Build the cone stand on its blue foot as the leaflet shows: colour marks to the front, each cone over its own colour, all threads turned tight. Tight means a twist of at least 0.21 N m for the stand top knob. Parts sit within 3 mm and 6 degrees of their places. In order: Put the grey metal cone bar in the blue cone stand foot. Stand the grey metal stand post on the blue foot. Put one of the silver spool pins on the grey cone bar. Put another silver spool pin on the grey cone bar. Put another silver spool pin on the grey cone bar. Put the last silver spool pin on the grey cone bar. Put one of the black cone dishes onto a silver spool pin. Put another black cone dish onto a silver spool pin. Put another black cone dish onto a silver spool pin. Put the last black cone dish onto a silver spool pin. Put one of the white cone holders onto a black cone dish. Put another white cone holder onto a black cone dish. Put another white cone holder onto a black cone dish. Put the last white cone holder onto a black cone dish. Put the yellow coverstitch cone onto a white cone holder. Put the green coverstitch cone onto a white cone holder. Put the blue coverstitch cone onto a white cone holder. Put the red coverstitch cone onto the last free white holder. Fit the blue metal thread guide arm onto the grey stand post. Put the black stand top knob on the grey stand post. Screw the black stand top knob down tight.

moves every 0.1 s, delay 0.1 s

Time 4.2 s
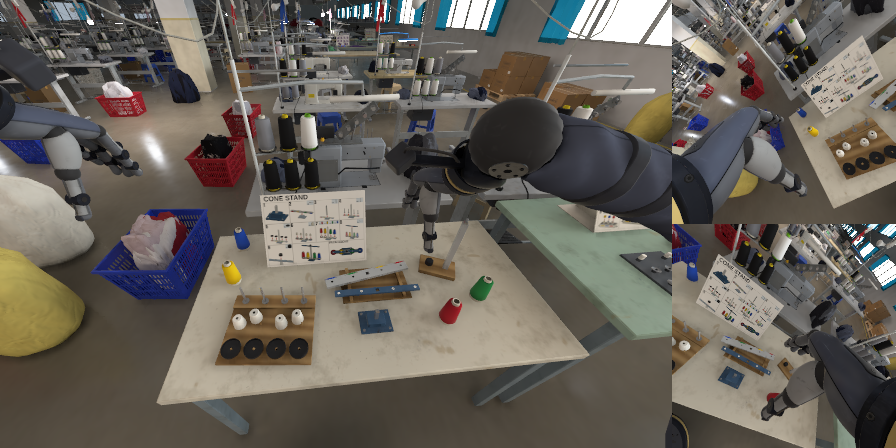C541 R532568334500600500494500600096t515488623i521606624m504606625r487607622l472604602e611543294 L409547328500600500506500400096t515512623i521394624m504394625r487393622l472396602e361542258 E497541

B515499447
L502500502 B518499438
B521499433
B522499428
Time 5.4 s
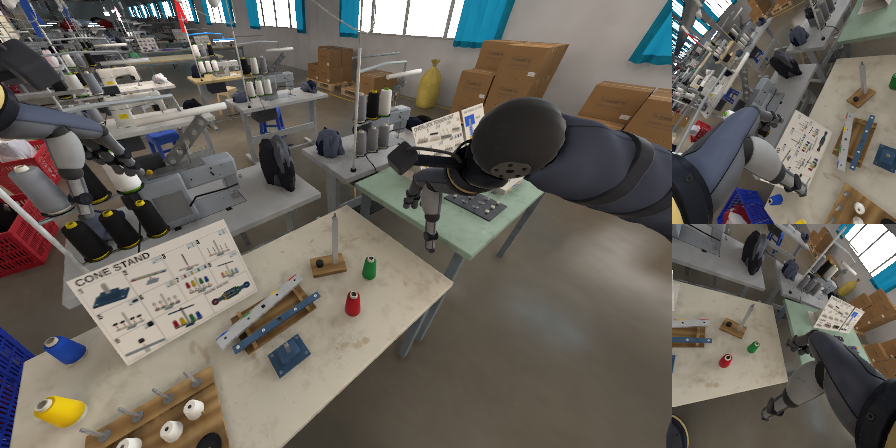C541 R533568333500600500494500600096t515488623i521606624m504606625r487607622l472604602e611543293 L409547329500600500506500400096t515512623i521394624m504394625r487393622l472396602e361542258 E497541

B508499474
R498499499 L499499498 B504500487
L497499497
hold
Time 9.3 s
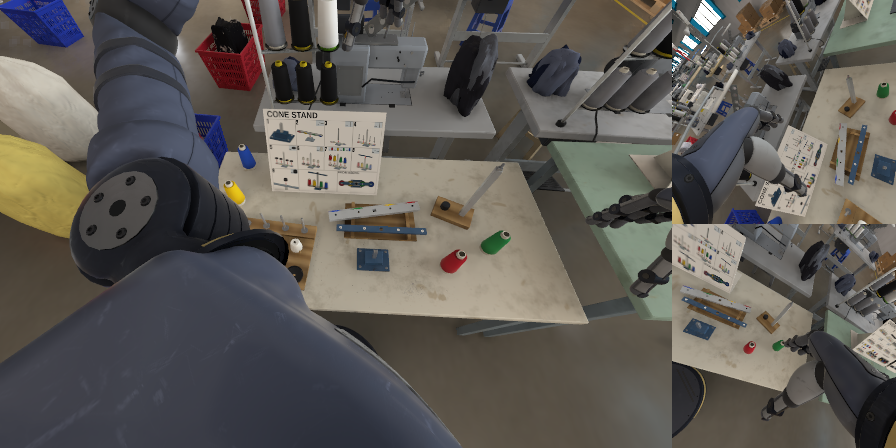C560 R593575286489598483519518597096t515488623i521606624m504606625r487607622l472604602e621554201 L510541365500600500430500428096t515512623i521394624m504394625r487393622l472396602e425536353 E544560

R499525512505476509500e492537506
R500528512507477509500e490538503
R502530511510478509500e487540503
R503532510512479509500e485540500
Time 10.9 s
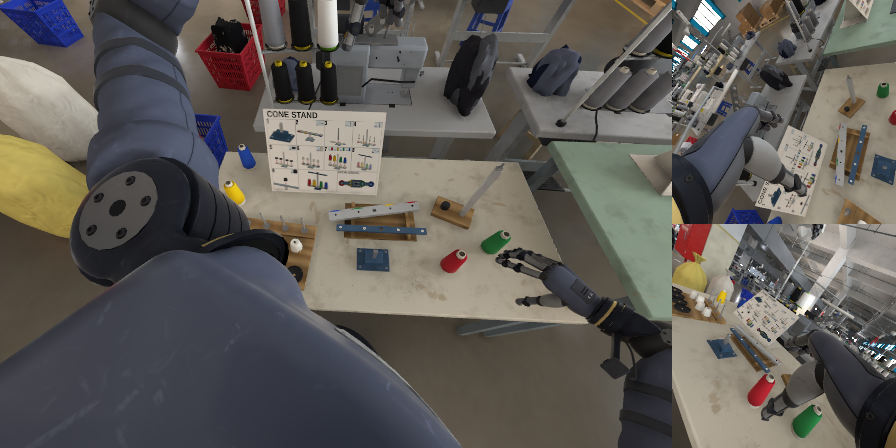C560 R599639292462583540455445571096t515488623i521606624m504606625r487607622l472604602e589611194 L510541365500600500430500428096t515512623i521394624m504394625r487393622l472396602e425536353 E544560

R501525489505504499500
R501520491504503499500
R500514494503502499500
R500507497
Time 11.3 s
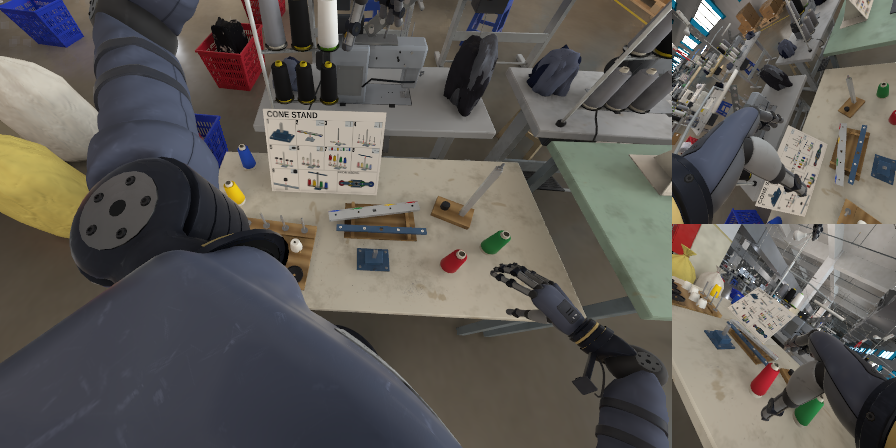C560 R600649288465580549458440568096t515488623i521606624m504606625r487607622l472604602e582615190 L510540365500600500430500428096t515512623i521394624m504394625r487393622l472396602e425536353 E544560

R500503498
hold
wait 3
Li501500500r500508501l500501501
Li502500500m501500500r500538496l502520507
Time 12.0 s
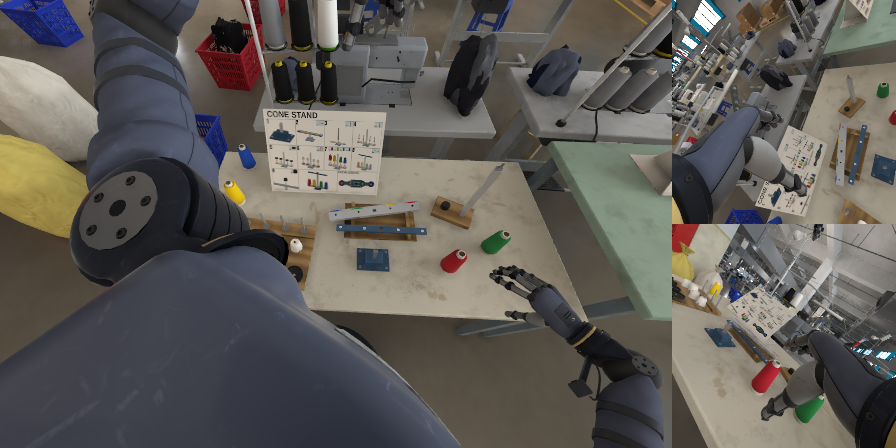C560 R600650288465580549458440568096t515488623i521606624m504606625r487607622l472604602e581616189 L510541365500600500430500428096t515512623i521394624m504394625r487393622l472396602e425536353 E544560

Lm502500500r502563471l505552499
Li502500500r502555450l507563472
Lr502528451l505543452
Lr501506472
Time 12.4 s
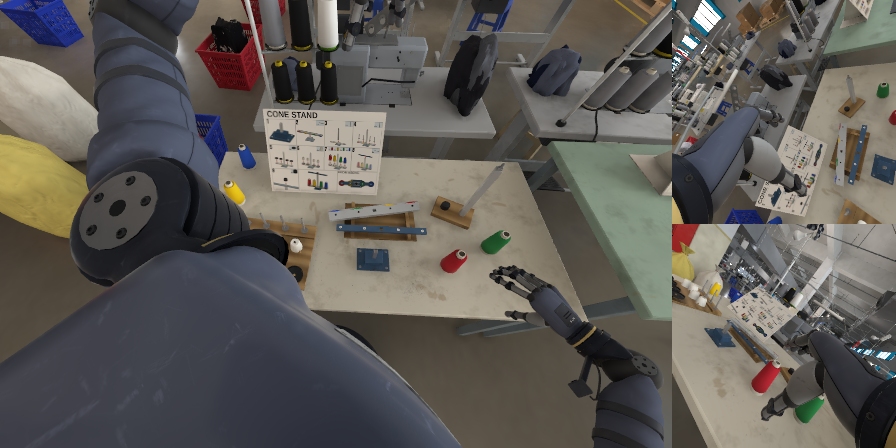C560 R600650288466580549458440568096t515488623i521606624m504606625r487607622l472604602e581616189 L510541365500600500430500428096t515512623i523395624m506394625r489459585l478457591e425536353 E544560

Ll500500481
Lr500499497
R500499500 L501505500t500492501i500511501m500508500r500499498l501500498
R500498500 L502515501500498500500t500488501i500515501m500512500
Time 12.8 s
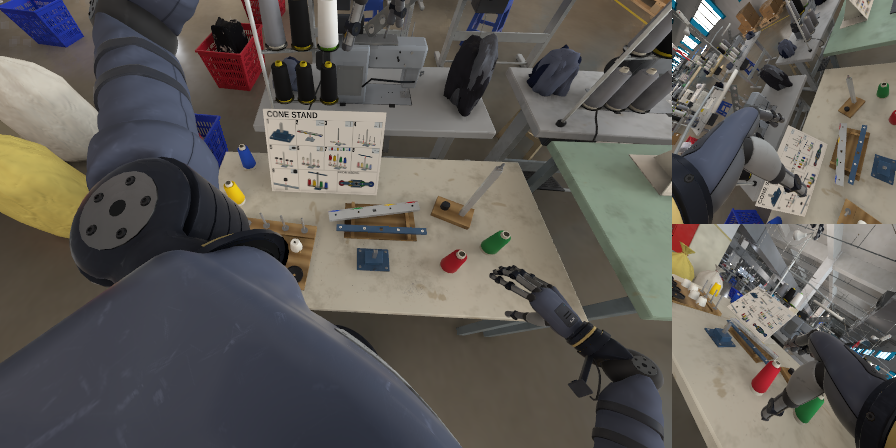C560 R600650288465580549458440568096t515488623i521606624m504606625r487607622l472604602e581616189 L510541365500600500430500428096t515512623i524395624m506394625r490460567l478461561e425536353 E544560

L504527502500496500500t500488501i500514500m500512500
R500501500 L506538502501495499500t500488500i500511500m500512500
R500502500 L508547502501493499500t500488500i500505500m500512500
L508551503501492499500t500494500i500505500m500505500
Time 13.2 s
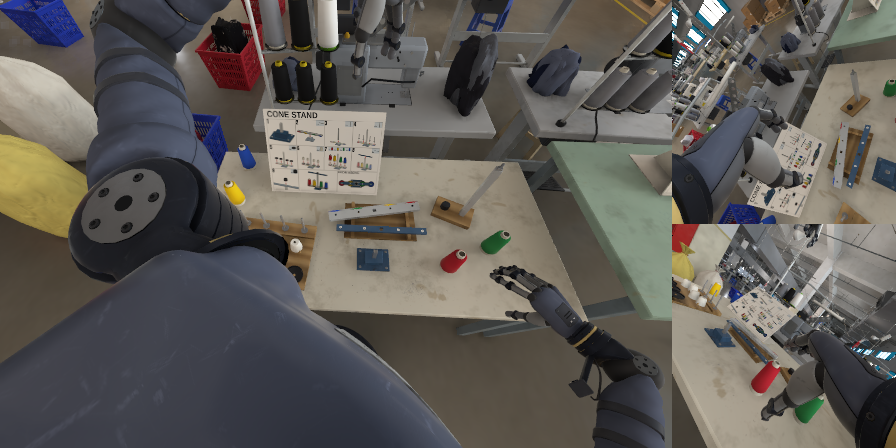C560 R600650288466580549458440568096t515488623i521606624m504606625r487607622l472604602e581616189 L512554366501600501435501424071t515497624i524413625m506409625r490460566l479461560e423540352 E544560

L508552503501491499500t500495500i500503500m500505500
L508552503502490499500t500493500i500504500r500500499l500500499
L509552503502489499500t500498500i500501500r500501500e505510503
L509552503502489499500t500493500i500504500m500504500r500500499
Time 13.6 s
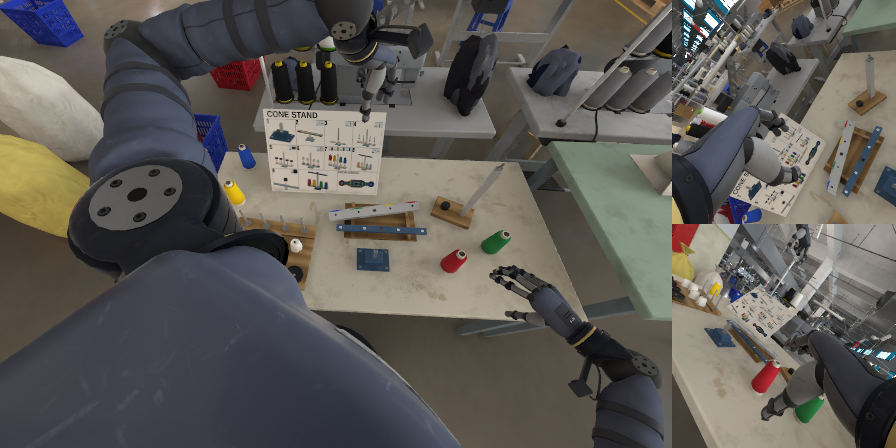C560 R600650288466580549458440568096t515488623i521606624m504606625r487607622l472604602e581616189 L516578367502600503447503415057t515488624i524417625m506416625r490460566l479461560e422546352 E544560

L508551503502489499500t500502500i500499500m501500500r500500501
L508552503502489499500
L508552504502488499500m500499500
L508552503502488499500
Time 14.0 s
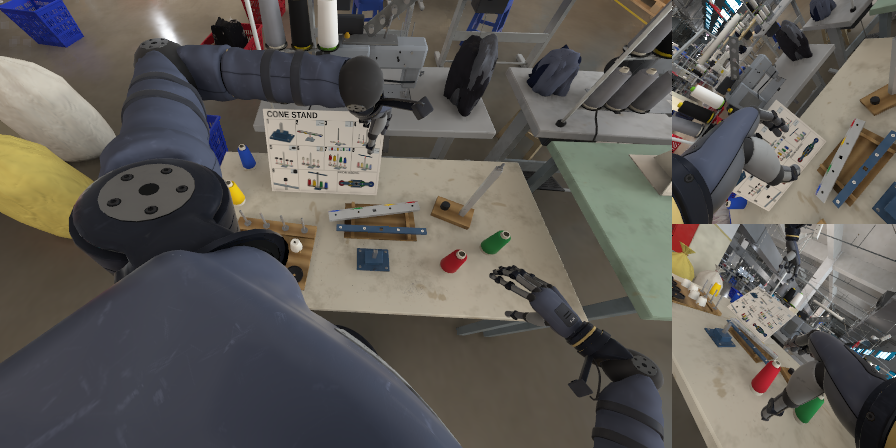C560 R600650288466580549458440568096t515488623i521606624m504606625r487607622l472604602e581616189 L520601369502600505462506408057t515488624i524417625m507417625r490460566l479461559e427552354 E544560

L508552503502488499500e523521504
L508552503502487500500e525521504
L508552504502488500500
L508552503502488500500
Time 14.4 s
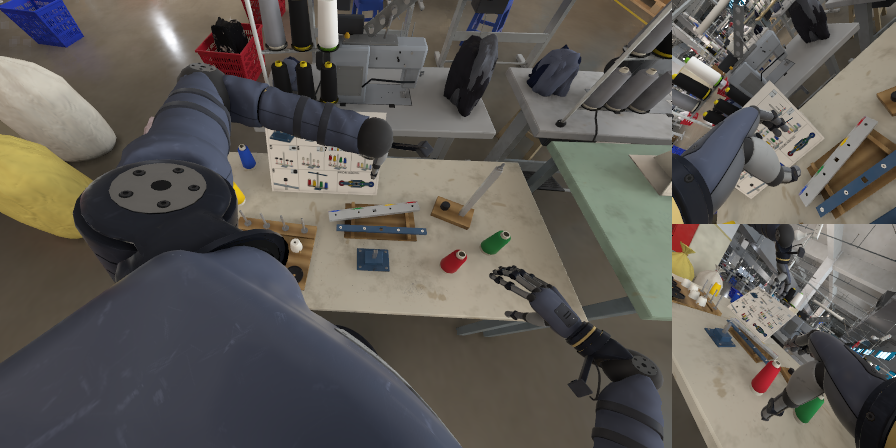C560 R600650288466580549458440568096t515488623i521606624m504606625r487607622l472604602e581616189 L523624371501600508481508402058t515489624i524417625m506417625r490460567l479461559e437562356 E544560

L508552503502488499500
L508552503502489499500
L508552503502490500500e527527493
R500500500 L508552502502490500500e529526491
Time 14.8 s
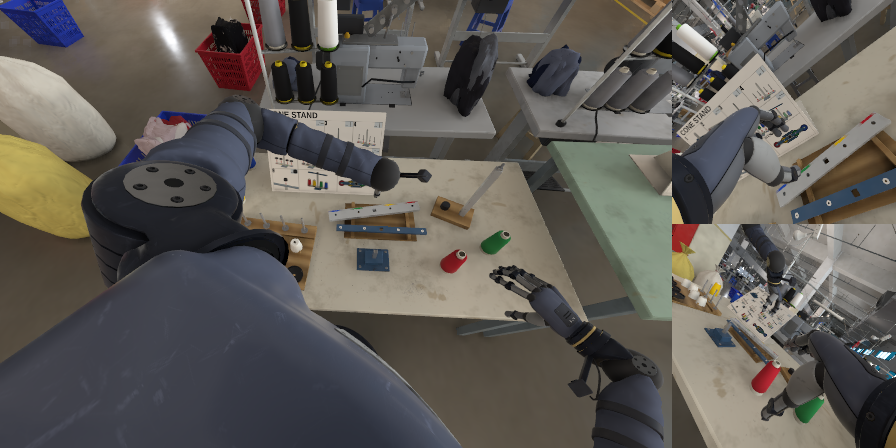C560 R600650288466580549458440568096t515488623i521606624m504606625r487607622l472604602e581616189 L527647372500599511498511401058t515489624i524417625m506417625r490460567l479461559e448575354 E544560

L508549502502491500500e526526489
L507544501501493500500e523524488
L504536501501495500500e518519489
L503526501501496500500
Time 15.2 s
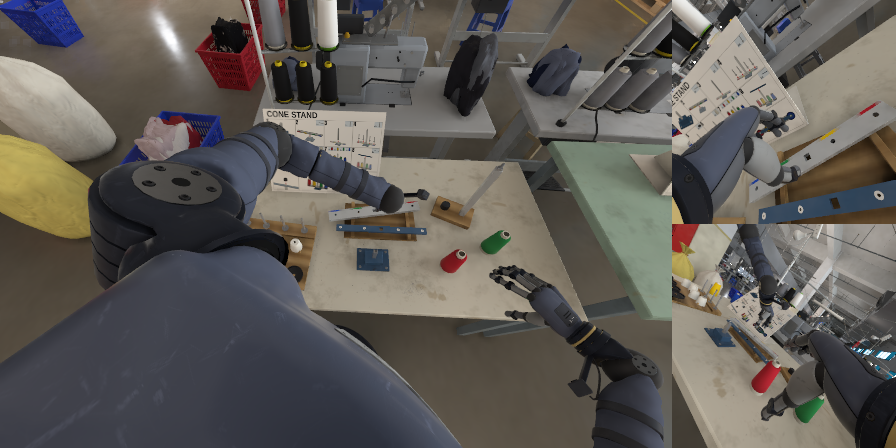C560 R600650288466580549458440568096t515488623i521606624m504606625r487607622l472604602e581616189 L530668373499599513510513401058t515489624i524417625m506417625r490460567l479461559e460586350 E544560

L501517500
L501509500
L500505500
hold
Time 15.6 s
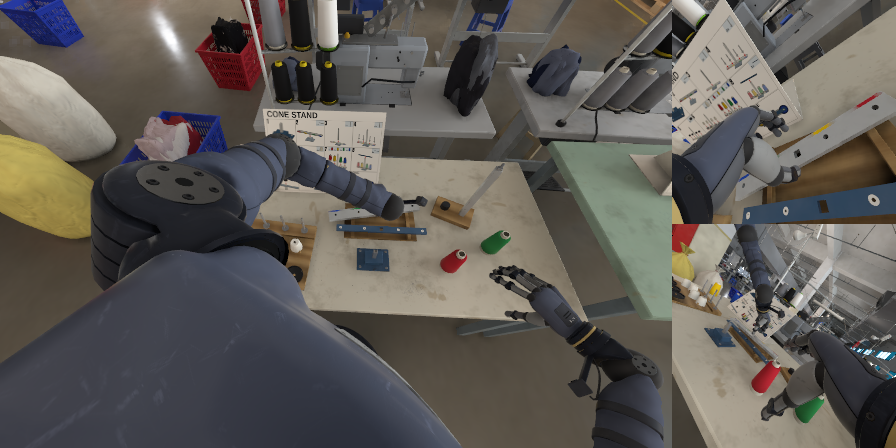C560 R600650288466580549458440568096t515488623i521606624m504606625r487607622l472604602e581616189 L530675373498599513513513402058t515489624i524417625m506417625r490460567l479461559e464591347 E544560

hold
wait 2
L500508500
L500516500
L500517500
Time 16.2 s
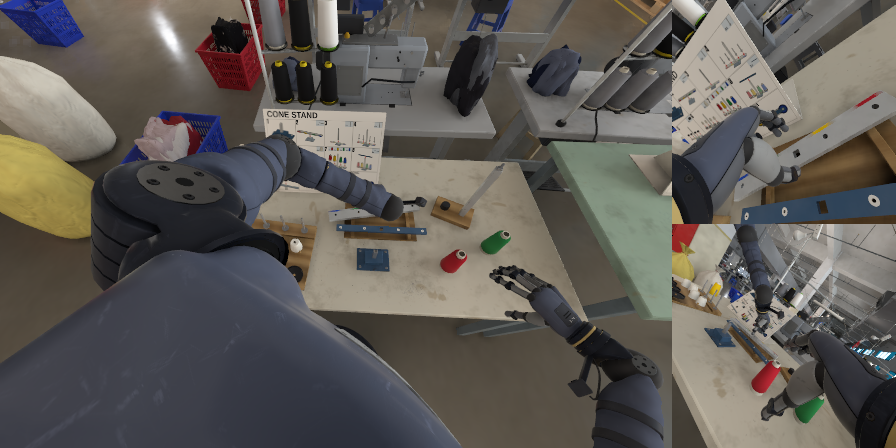C560 R600650288466580549458440568096t515488623i521606624m504606625r487607622l472604602e581616189 L530676374498599513513514402058t515489624i524417625m506417625r490460567l479461559e465591346 E544560

L500514500
L500509500
L500505499
L500503499
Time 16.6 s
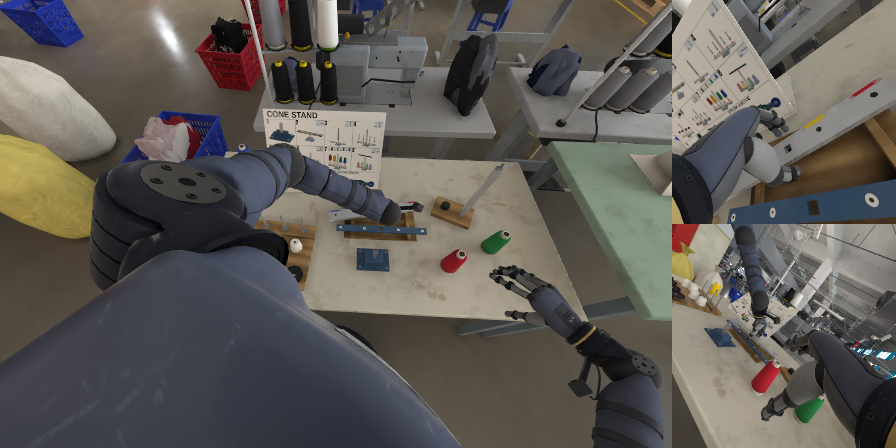C560 R600650288466580549458440568096t515488623i521606624m504606625r487607622l472604602e581616189 L530683374498599513513513402058t515489624i524417625m506417625r490460567l479461559e467594344 E544560

L500501500
hold
hold
Lt500495500i500505500m500505500
hold
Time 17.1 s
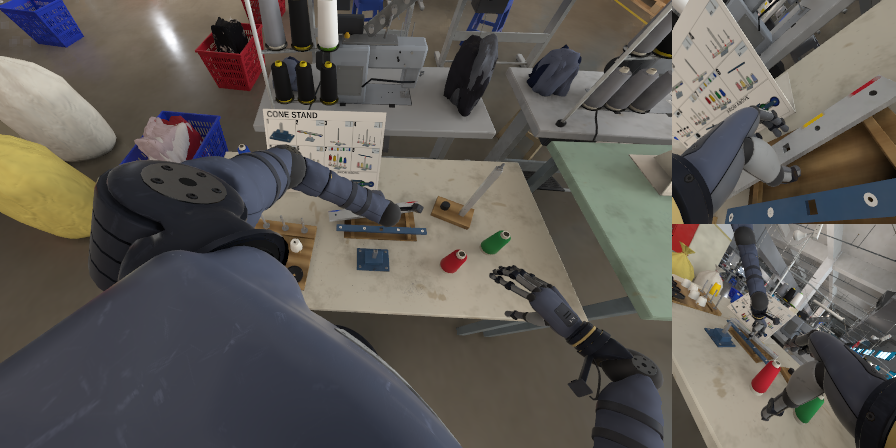C560 R600650288465580549458440568096t515488623i521606624m504606625r487607622l472604602e581616189 L530683374498599513513514402058t515489624i524417625m506417625r490460567l479461559e467595343 E544560

Lt500495500i500505500m500505500
Lt500496500i500505500m500505500
Lt500496500i500505500m500505500
Lt500496500i500505500m500505500
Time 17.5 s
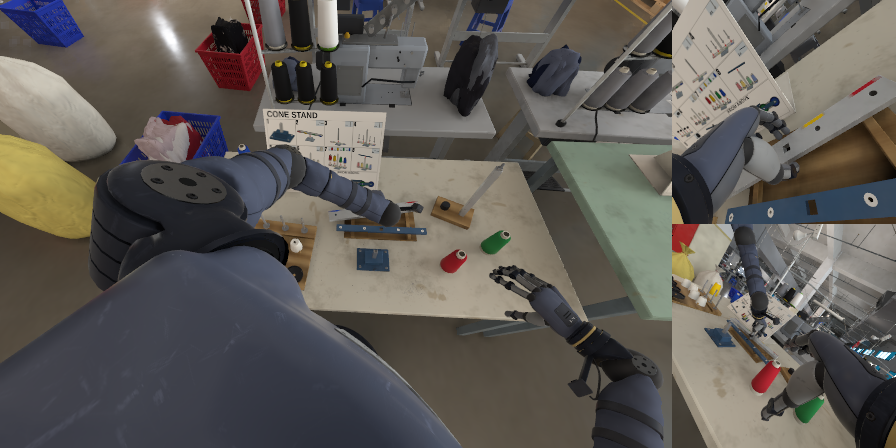C560 R600650288465580549458440568096t515488623i521606624m504606625r487607622l472604602e581616189 L530683374498599513513514402045t515484624i524423625m506424625r490460567l479461559e467595343 E544560

Lt500496500i500505500m500505500
Lt500496500i500505500m500505500
Lt500501500i500505500m500505500
Lt500497499i500502499m500502499r500500499
Lt501489498i499504499m500504498r500500497l500499499
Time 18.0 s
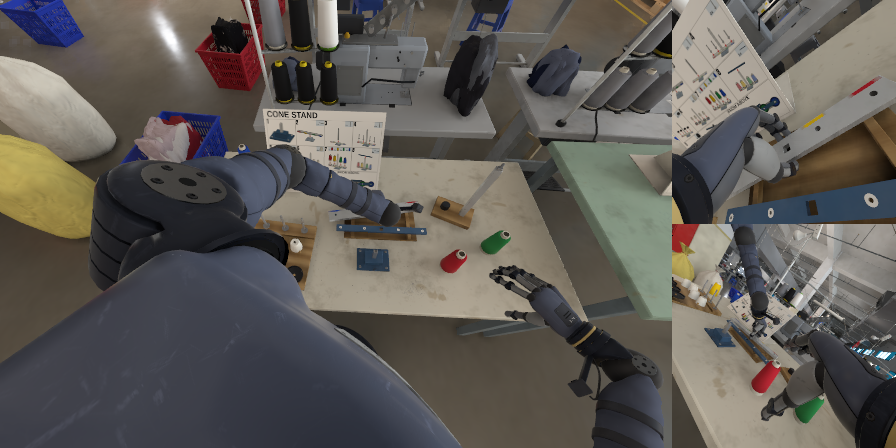C560 R600650288465580549458440568096t515488623i521606624m504606625r487607622l472604602e581616189 L530683374498599514513514402038t515482625i524429626m506429626r490460567l479461559e467595343 E544560

Lt501482496i499506498m500506497l501500497
L500496499t501481496i499507498m500507497r500500497
L500489499500501500500i499508498m500508497r500500497l501499497
L501484498501505500500r500500497l501500497e492489508
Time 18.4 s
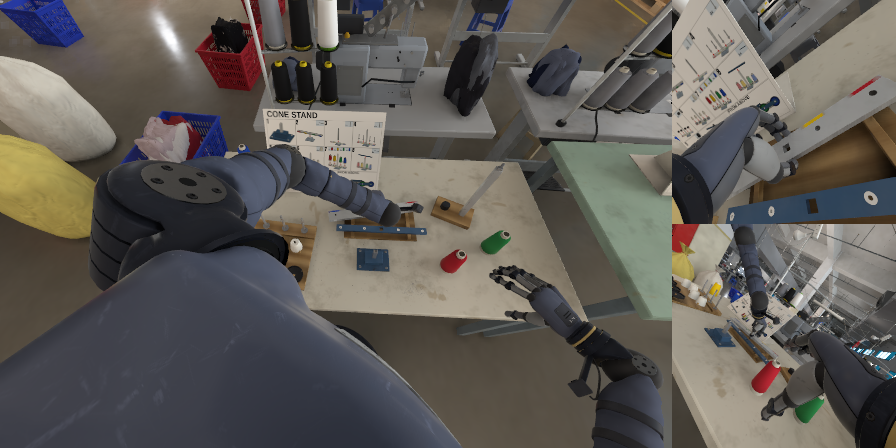C560 R600650288465580549458440568096t515488623i521606624m504606625r487607622l472604602e581616189 L530683373498599513512513402036t515480624i524429625m506429625r490460563l479461557e466595343 E544560

L500485493501511500500m500508498r500500497e489488509
L499487490500515500500r500500497l500500498e484489508
L498489487499517500500e482490508
L498491487500518499500r500499497l500499498e482490507
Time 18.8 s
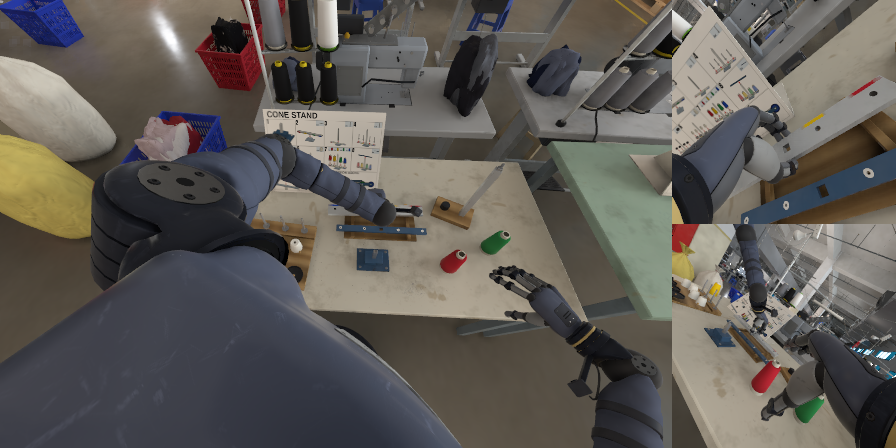C560 R600650288465580549458440568096t515488623i521606624m504606625r487607622l472604602e581616189 L530677370500599514495514401036t515480624i523429625m506429625r490460560l479460554e462591346 E544560

L497492487500519499500e482490506
L497493488500519500500e482489506
L496493489500519500500r500499499l500499499e483489505
L496494489500519500500e483489504
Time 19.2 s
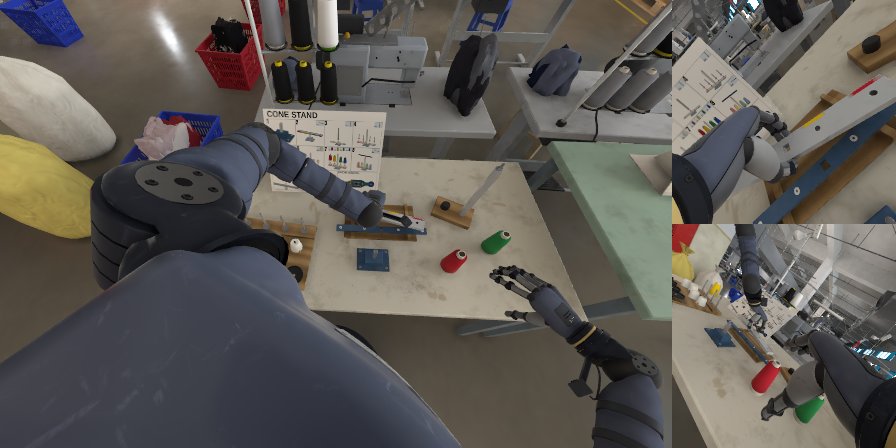C560 R600650288465580549458440568096t515488623i521606624m504606625r487607622l472604602e581616189 L529674365504599513467514407036t515480624i523429625m506429625r490459557l479460552e454586349 E544560

L497494489500519500500e484489504
L497494489499519500500r499499499l500499499e485489504
L496494491499518500500e486488503
L496495491500518499500e487489502
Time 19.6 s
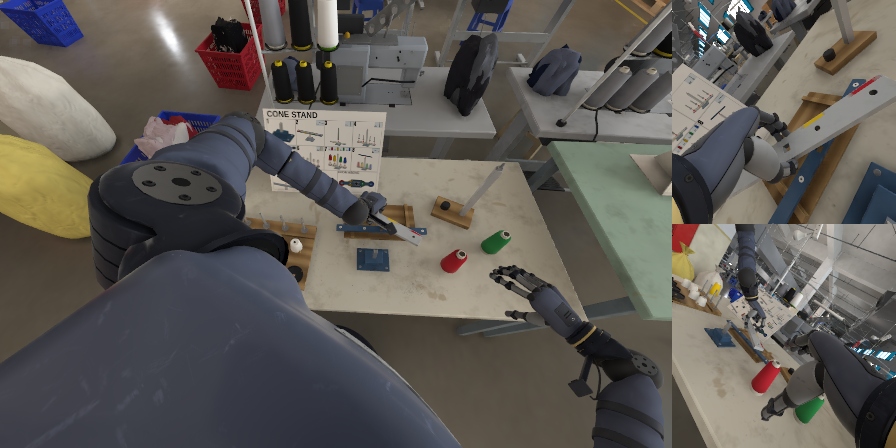C560 R600650288465580549458440568096t515488623i521606624m504606625r487607622l472604602e581616189 L528672360508599511441514420036t515480624i523429625m506429625r490458557l478458551e447581351 E544560

L497495491500519499500
L497495491500519500500
L497495491500519500500
L497495491500519500500
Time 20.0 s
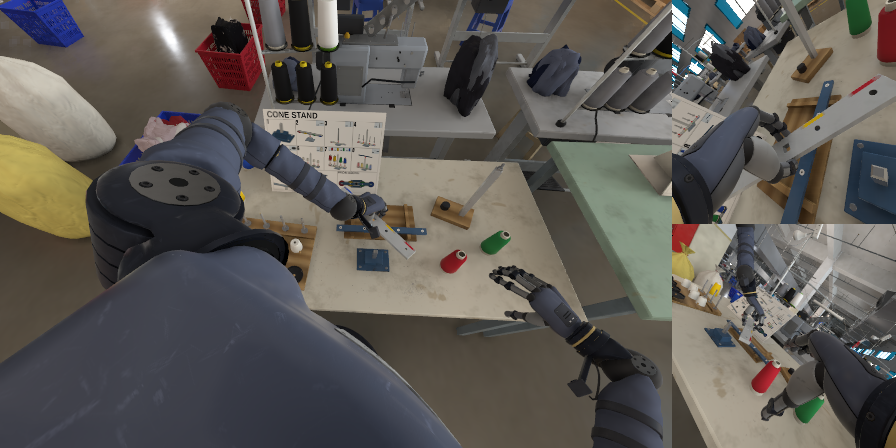C560 R600650288465580549458440568096t515488623i521606624m504606625r487607622l472604602e581616189 L527671356511599509421514440036t515480624i523429625m506429625r490458556l478458551e441577352 E544560

L497494492500518500500
L497495492499518500500
L497495492499519500500
L498495492500519500500
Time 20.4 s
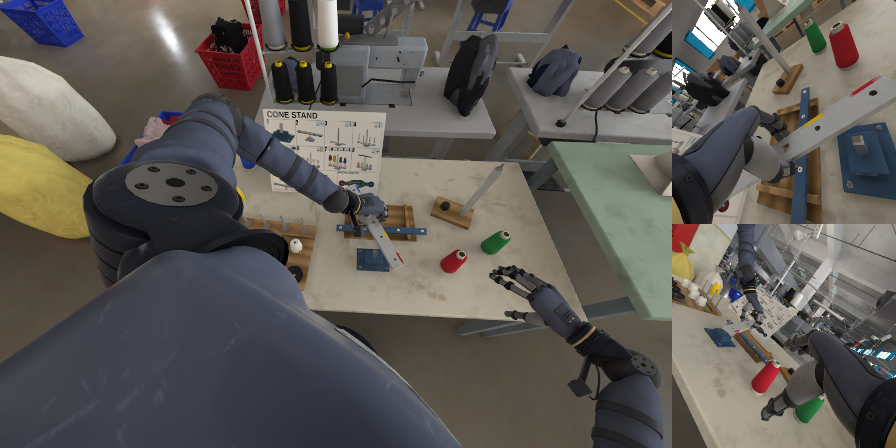C560 R600650288465580549458440568096t515488623i521606624m504606625r487607622l472604602e581616189 L526669352513599505407514465036t515480624i523429625m506429625r490458556l478458551e437573353 E544560

L498495492500519500500
L497496493500518500500
L498495493500518500500
L498495492500519500500
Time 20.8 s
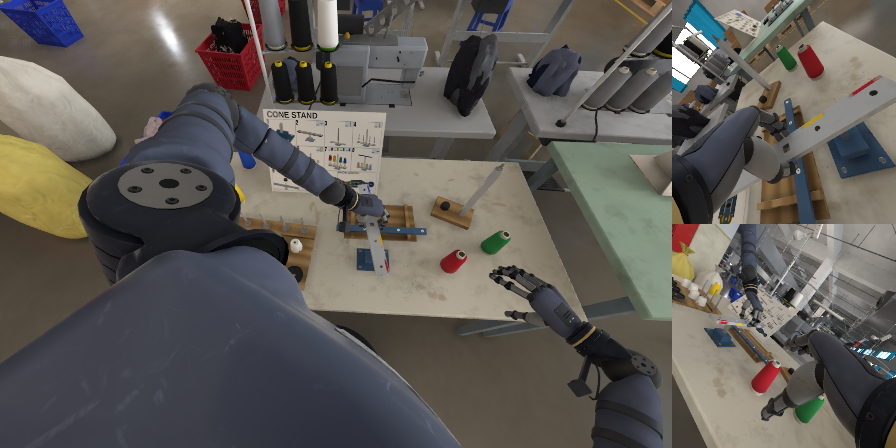C560 R600650288465580549458440568096t515488623i521606624m504606625r487607622l472604602e581616189 L524668349513599501401514492036t515480624i523429625m506429625r490458556l478458551e437569354 E544560

L498495492500519500500
L498496492499519500500
L499496492499519500500
L499496492500518500500e506498502
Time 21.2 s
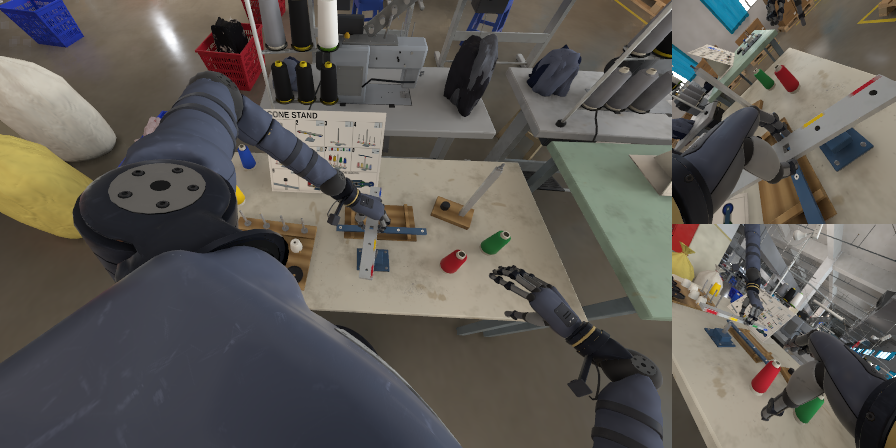C560 R600650288465580549458440568096t515488623i521606624m504606625r487607622l472604602e581616189 L524666345514599497403514521036t515480624i523429625m506429625r490458556l478458551e440565356 E544560

L499495492500518500500e507498502
L498496492500519500500
L500494492500519500500
L499495492500518500500
